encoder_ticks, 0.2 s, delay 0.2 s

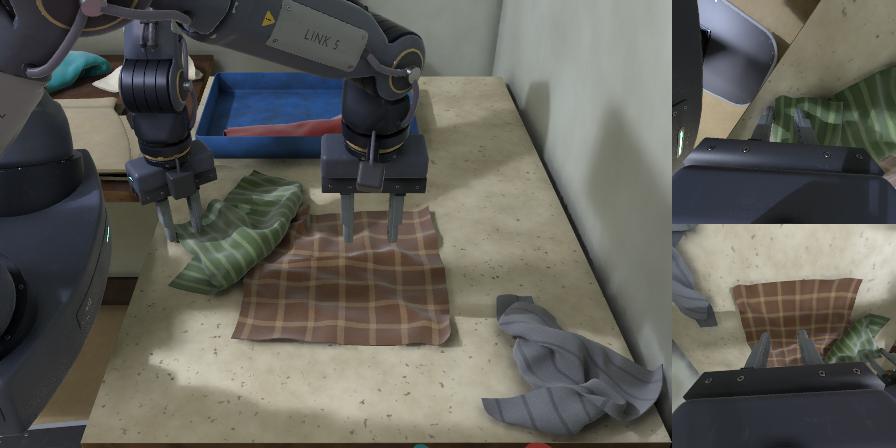R joints -8 43 13 88 -27 57 -50, 512 -74 132, 1 10 -100, -99 12 0, 40. L joints -2 41 18 141 -85 32 37, 270 121 13, 4 0 -100, 90 44 4, 30. Torso joints 489. Base. Camera 398 -712 611, 9 80 -59, 99 -11 0
1958,2532,2192,3046,1741,2701,1483,40,2026,2513,2256,3657,1079,2411,2473,30,489,0,0,2048

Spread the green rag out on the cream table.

1958,2531,2192,3046,1741,2701,1483,40,2027,2517,2254,3653,1084,2412,2466,17,489,0,0,2048
